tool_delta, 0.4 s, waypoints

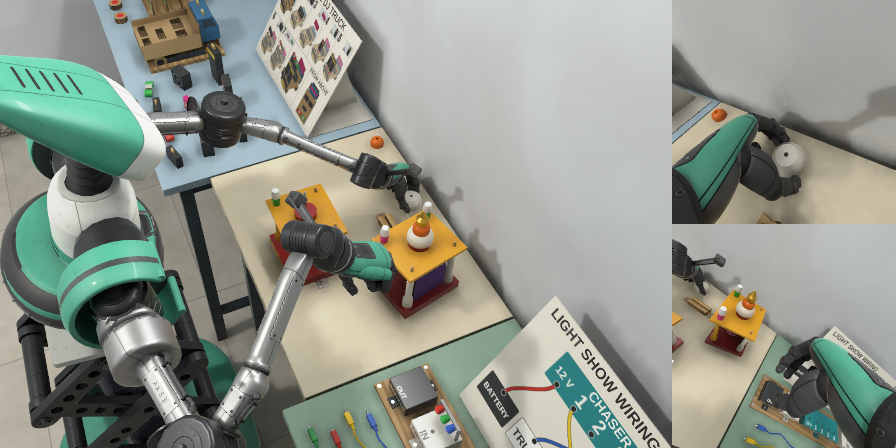R 49 982 680, 0 100 0, 92 0 40, 25, tips 14 27 125, 24 67 125, 6 67 125, -10 41 66, -21 39 59. L 178 1248 1117, 36 93 -10, -29 1 -96, 52, tips 15 -14 124, 24 -79 125, 7 -82 125, -10 -40 66, -22 -39 60. Base. Camera 1265, 0 77 64, 100 0 0

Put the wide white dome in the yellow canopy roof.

R500501500500500500499t500500500i500500500m500500500r500500499l500500500 L500502501498500500481t501488499i499508500m499506500r500500496l500500497 B500500500
